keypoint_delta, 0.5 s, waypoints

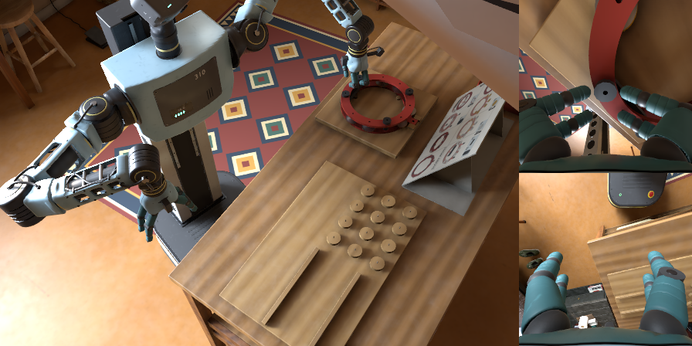R -305 1034 620, 0 100 0, 78 0 62, 112, tips 19 -66 131, 19 66 131, -19 66 131, -19 -66 131. L 235 1196 1222, 0 100 1, 22 1 -98, 32, tips 19 24 110, 19 -24 109, -19 -24 109, -19 24 109. Base. Camera 1248, -6 81 58, 100 7 0

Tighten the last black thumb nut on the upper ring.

R499500499501501501501500501t500500500r500500500 L500500500497500513503500488t500494500i500504500m500510500r500490500 B500500500
